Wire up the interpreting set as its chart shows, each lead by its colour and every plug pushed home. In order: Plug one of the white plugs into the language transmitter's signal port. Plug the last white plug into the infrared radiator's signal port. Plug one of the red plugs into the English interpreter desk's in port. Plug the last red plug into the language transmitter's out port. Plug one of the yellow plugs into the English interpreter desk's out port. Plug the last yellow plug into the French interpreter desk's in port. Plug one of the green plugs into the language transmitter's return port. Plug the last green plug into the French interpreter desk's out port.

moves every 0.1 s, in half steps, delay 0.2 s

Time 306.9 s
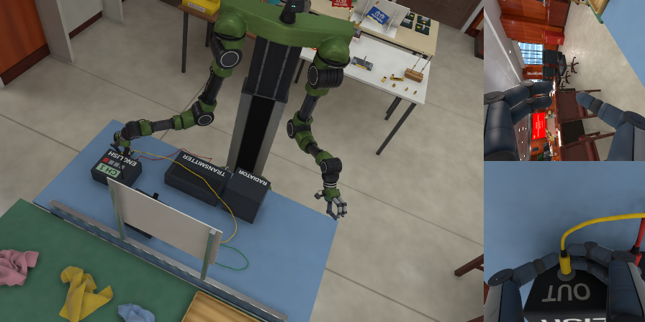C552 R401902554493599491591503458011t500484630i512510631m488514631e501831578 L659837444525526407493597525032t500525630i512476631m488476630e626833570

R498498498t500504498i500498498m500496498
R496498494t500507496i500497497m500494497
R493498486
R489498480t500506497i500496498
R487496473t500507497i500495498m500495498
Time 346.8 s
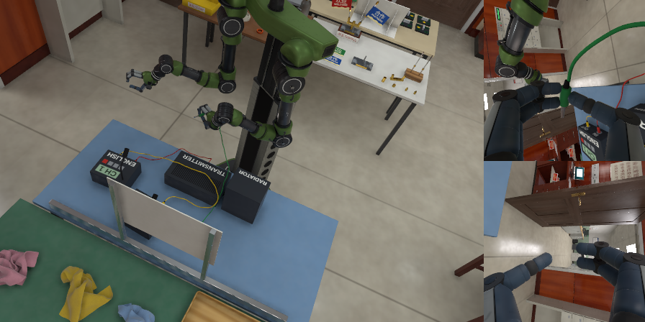C552 R401837623405526484474404496032t500475629i512524631m488524631e530833644 L501838574446550568529587459008t500513628i512488631m488488630e604831555

L527620470463478469500
L514616474466474472500
L504608480470472476500
L499572487479478484500
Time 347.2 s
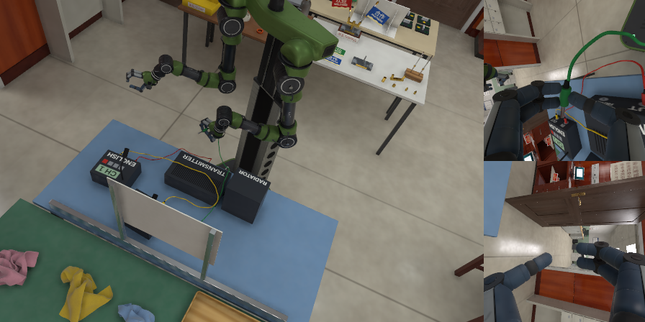C552 R401837623405526484474404496032t500475629i512524631m488524631e530833644 L506860568451572548550569447008t500513628i512488631m488488630e608831553

L500536494
Lt500492496i500508494
L503500500
hold
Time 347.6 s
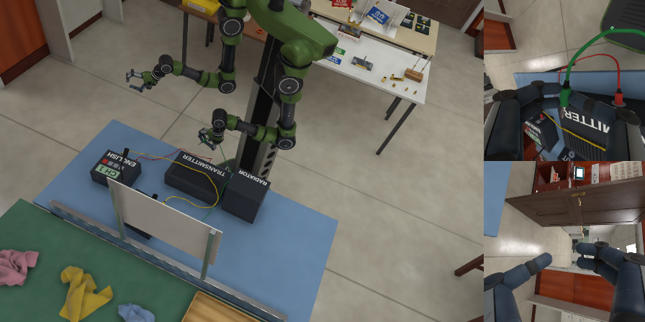C552 R401837623405526484474404496032t500475629i512524631m488524631e530833644 L506872566453582534562558447008t500513628i512488630m488488630e606831551

hold
L484518506496484498500
L467538511492470494500
L453550519493460490500
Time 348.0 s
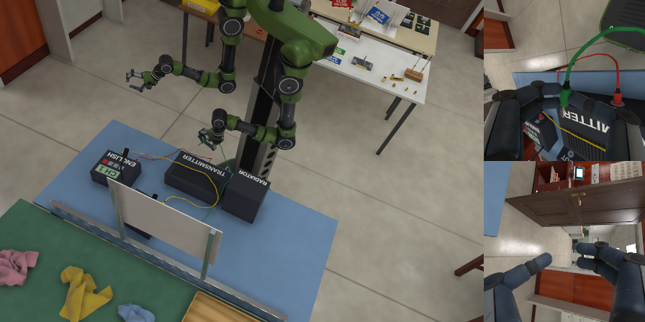C552 R401837623405526484474404496032t500475629i512524631m488524631e530833644 L506872566453582534562558447008t500513628i512488630m488488630e606831551

L451546521496462490500
L461538517500472492500
L478530512499484493500
L491518505500492494500
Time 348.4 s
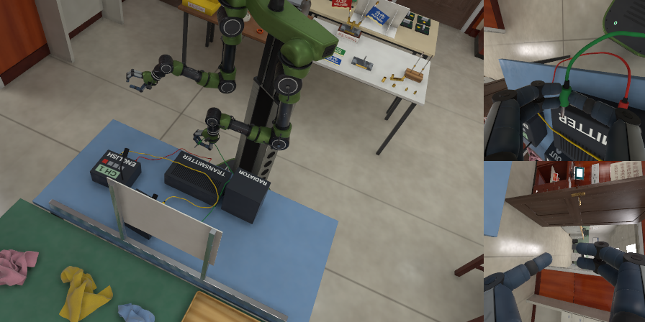C552 R401837623405526484474404496032t500475629i512524631m488524631e530833644 L498880568452585520576552460008t500513628i512488629m488488630e595833551

hold
Li500508496m500508495
L503498500
hold
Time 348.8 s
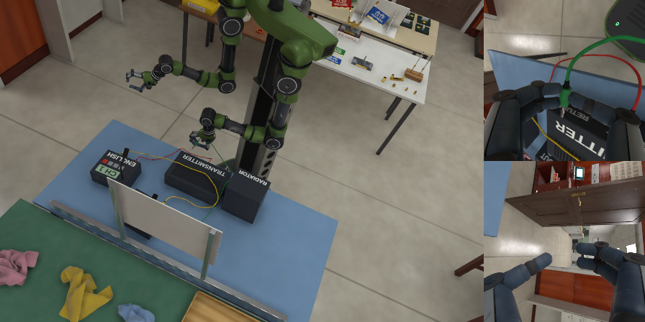C552 R401837623405526484474404496032t500475629i512524631m488524631e530833644 L496884569453587517579550464008t500513628i512488629m488488630e593833551

hold
L503512500
L504524502501502501500
L504538502
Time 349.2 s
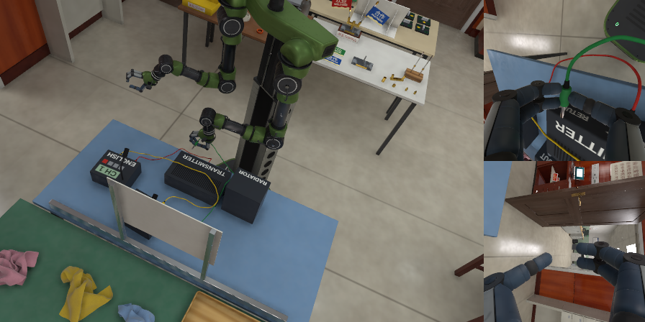C552 R401837623405526484474404496032t500475629i512524631m488524631e530833644 L496884569453587517579550464008t500513628i512488630m488488630e593833551

L504542502
L504544502499502501500
L504542502
L503542500
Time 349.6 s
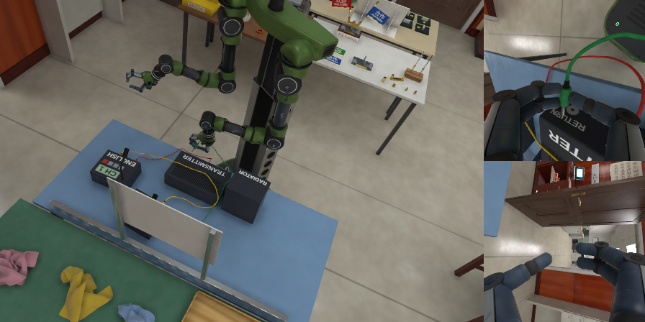C552 R401837623405526484474404496032t500475629i512524631m488524631e530833644 L496891570453586518579550464008t500513628i512488630m488488630e593833551

L503540500
L503536500
L503530500
L503518500
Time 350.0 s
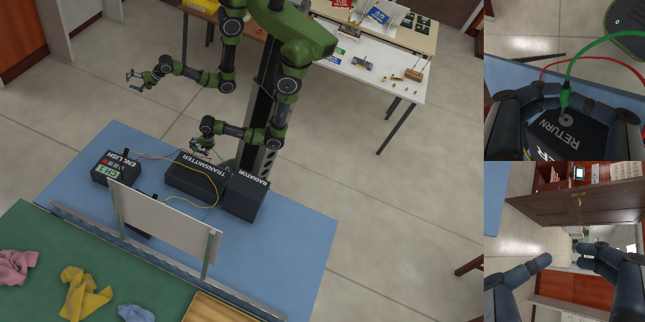C552 R401837623405526484474404496032t500475629i512524631m488524631e530833644 L496898570453586518578550463008t500513628i512488630m488488630e593833551

hold
hold
hold
hold
